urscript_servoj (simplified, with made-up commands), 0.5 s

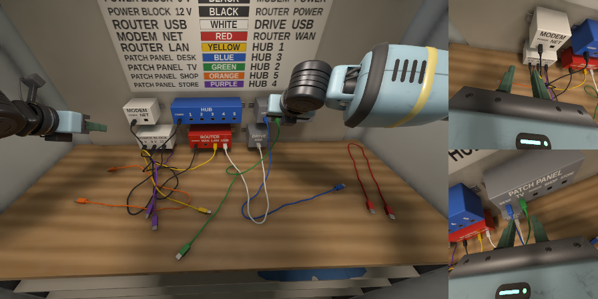R joints 136 35 -106 100 63 -72 81, 642 -179 225, 70 -10 -70, -15 -99 -1, 33. L joints 138 74 -107 113 67 -52 43, 590 381 223, 77 -8 -64, -9 -100 1, 34. Torso joints 429. Base. Head 0 40. Camera 186 0 478, 76 0 -64, 0 -100 0
right: servoj([2.3788, 0.6033, -1.8494, 1.7528, 1.0916, -1.2552, 1.4162])
right: rq_move(179)
left: servoj([2.4062, 1.2864, -1.8627, 1.9647, 1.1660, -0.9061, 0.7561])
left: rq_move(176)
set_torso([0.429])
set_base([0.000, 0.000, 0.0000])
set_head([-0.0004, 0.7006])

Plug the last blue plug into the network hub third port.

right: servoj([2.4168, 0.7185, -1.9440, 1.9397, 1.0979, -1.6419, 1.9185])
right: rq_move(255)
left: servoj([2.4061, 1.2852, -1.8628, 1.9641, 1.1656, -0.9071, 0.7570])
left: rq_move(175)
set_base([0.000, 0.000, -0.0001])
